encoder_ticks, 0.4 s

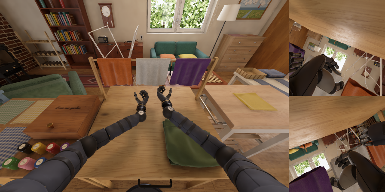R joints 36 25 -51 89 -40 -43 -38, 712 -173 993, 82 -50 28, 57 72 -40, 40, tips 15 19 124, 21 74 125, 4 74 126, -12 75 122, -28 77 109. L joints 44 9 -66 70 -50 -50 -24, 720 49 947, 83 49 28, -56 73 40, 39, tips 15 -20 124, 21 -74 125, 4 -74 125, -12 -75 122, -27 -77 110. Torso joints 718. Base. Head 0 41. Camera 134 0 1438, 75 0 -66, 0 -100 0
2461,2332,1467,3059,1591,1560,1615,40,15,19,124,21,74,125,4,74,126,-12,75,122,-28,77,109,2546,2153,1295,2844,1483,1478,1778,39,15,-20,124,21,-74,125,4,-74,125,-12,-75,122,-27,-77,110,718,0,0,2048,2048,2519

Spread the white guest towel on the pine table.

2502,2322,1405,2988,1561,1557,1506,39,15,20,125,21,75,126,4,74,126,-12,74,122,-28,77,109,2572,2146,1251,2806,1491,1461,1633,39,15,-20,124,21,-74,125,4,-74,125,-12,-74,122,-27,-77,110,718,0,0,2048,2048,2519
